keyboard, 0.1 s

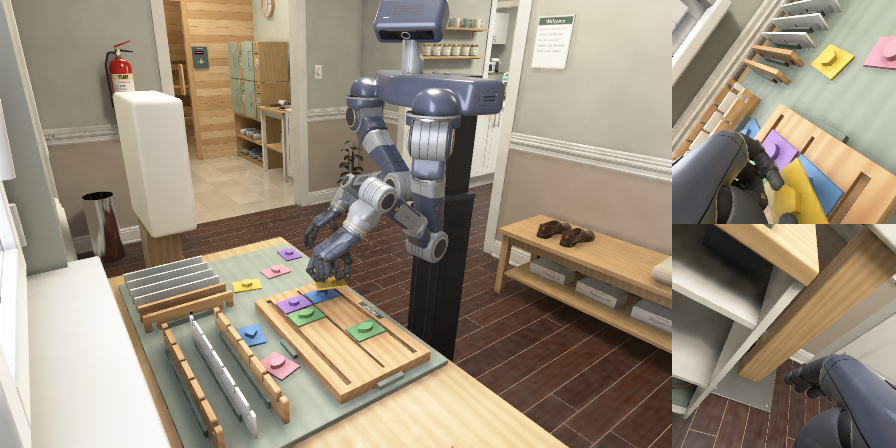R -38 662 1454, 0 100 0, -94 0 -33, 96, tips 15 -12 123, 21 106 124, 4 106 125, -13 107 122, -28 104 102. L -10 516 911, 3 99 -10, 96 0 26, 12, tips 17 -27 106, 18 -64 108, 7 -44 68, -10 -41 60, -22 -40 55. Base. Camera 1448, 0 37 93, 100 -1 0

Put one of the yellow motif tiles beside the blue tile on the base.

L> d4 f3 s12 q4 x3
